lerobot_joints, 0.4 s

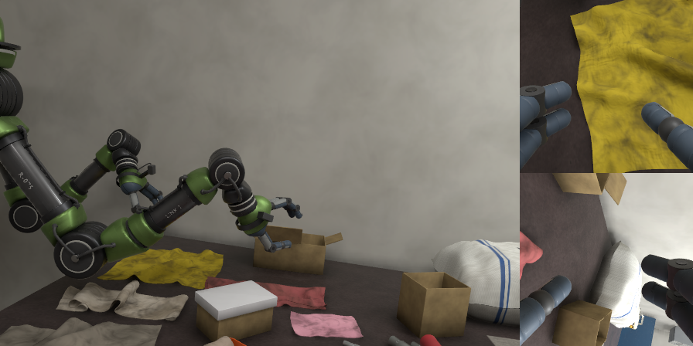R joints 32 30 101 13 -103 -36, 692 -484 175, 93 8 -35, 33 19 92, 54, tips 0 -36 145, 12 35 147, -12 35 146. L joints -28 17 120 44 -110 81, 504 -95 121, 51 -35 -79, -72 -67 -17, 54, tips 0 36 146, 12 -35 147, -12 -35 147. Torso joints 346. Camera 80 -1264 444, 55 83 -14, 84 -54 8
{"right_j1.pos": 32.1, "right_j2.pos": 30.1, "right_j3.pos": 101.3, "right_j4.pos": 12.7, "right_j5.pos": -103.1, "right_j6.pos": -36.4, "right_grip.pos": 43, "right_thumb_x.pos": 0.0, "right_thumb_y.pos": -36.5, "right_thumb_z.pos": 145.3, "right_index_x.pos": 11.5, "right_index_y.pos": 35.0, "right_index_z.pos": 146.5, "right_middle_x.pos": -11.5, "right_middle_y.pos": 35.1, "right_middle_z.pos": 146.3, "left_j1.pos": -27.8, "left_j2.pos": 17.4, "left_j3.pos": 120.3, "left_j4.pos": 44.3, "left_j5.pos": -110.4, "left_j6.pos": 80.5, "left_grip.pos": 43, "left_thumb_x.pos": 0.0, "left_thumb_y.pos": 36.5, "left_thumb_z.pos": 145.6, "left_index_x.pos": 11.5, "left_index_y.pos": -35.0, "left_index_z.pos": 146.7, "left_middle_x.pos": -11.5, "left_middle_y.pos": -35.2, "left_middle_z.pos": 146.6, "t1.pos": 346.1}

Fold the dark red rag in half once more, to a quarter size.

{"right_j1.pos": 31.7, "right_j2.pos": 37.8, "right_j3.pos": 95.8, "right_j4.pos": 2.8, "right_j5.pos": -102.8, "right_j6.pos": -91.6, "right_grip.pos": 43, "right_thumb_x.pos": 0.0, "right_thumb_y.pos": -36.2, "right_thumb_z.pos": 145.3, "right_index_x.pos": 11.5, "right_index_y.pos": 35.4, "right_index_z.pos": 146.6, "right_middle_x.pos": -11.5, "right_middle_y.pos": 36.0, "right_middle_z.pos": 146.3, "left_j1.pos": -27.7, "left_j2.pos": 17.3, "left_j3.pos": 120.5, "left_j4.pos": 44.1, "left_j5.pos": -110.5, "left_j6.pos": 80.6, "left_grip.pos": 43, "left_thumb_x.pos": 0.0, "left_thumb_y.pos": 36.3, "left_thumb_z.pos": 145.7, "left_index_x.pos": 11.5, "left_index_y.pos": -36.0, "left_index_z.pos": 146.7, "left_middle_x.pos": -11.5, "left_middle_y.pos": -35.9, "left_middle_z.pos": 146.7, "t1.pos": 346.1}
